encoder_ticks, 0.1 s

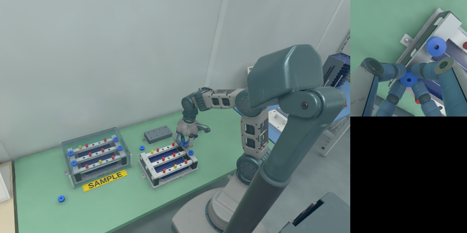R joints 70 -85 14 115 0 51 -65, 448 -68 93, 0 0 -100, 17 98 0, 19, tips 0 -18 157, 19 0 157, 0 20 158, -19 0 157. Torso joints 549. Base. Camera -150 453 921, 62 -45 -64, -52 -85 10
2841,1083,2206,3358,2051,2631,1307,19,0,-18,157,19,0,157,0,20,158,-19,0,157,549,0,0,2048

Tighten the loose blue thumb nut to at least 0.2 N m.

2821,1105,2200,3364,2049,2631,1654,4,0,3,145,-11,0,137,0,-14,137,11,0,137,549,0,0,2048
